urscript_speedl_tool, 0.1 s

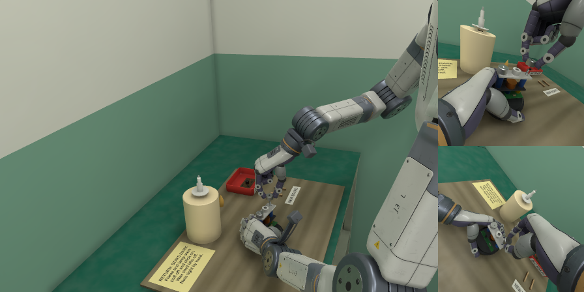R 102 562 864, 0 100 0, -100 0 4, 7, tips 15 32 124, 15 62 125, 6 45 62, -10 42 56, -22 41 51. L 98 661 849, 38 50 78, 82 20 -53, 86, tips 15 5 124, 21 -95 125, 5 -98 125, -13 -103 121, -28 -107 100. Base. Camera 696, -3 43 90, 100 6 0

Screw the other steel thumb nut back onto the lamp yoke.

speedl(in_tool([-0.004, -0.009, 0.029, -0.05, 0.07, 0.00]), a=5) # right
rq_move(255) # right
set_thumb([0.000, 0.000, 0.000]) # right
set_index([0.000, 0.000, 0.000]) # right
set_middle([0.000, 0.000, 0.000]) # right
set_ring([0.000, 0.000, 0.000]) # right
set_little([0.000, 0.000, 0.000]) # right
speedl(in_tool([0.000, 0.000, 0.000, 0.00, 0.00, 0.00]), a=5) # left
rq_move(36) # left
set_thumb([0.000, 0.000, 0.000]) # left
set_index([0.000, 0.000, 0.000]) # left
set_middle([0.000, 0.000, 0.000]) # left
set_ring([0.000, 0.000, 0.000]) # left
set_little([0.000, 0.000, 0.000]) # left
set_base([0.000, 0.000, 0.00])
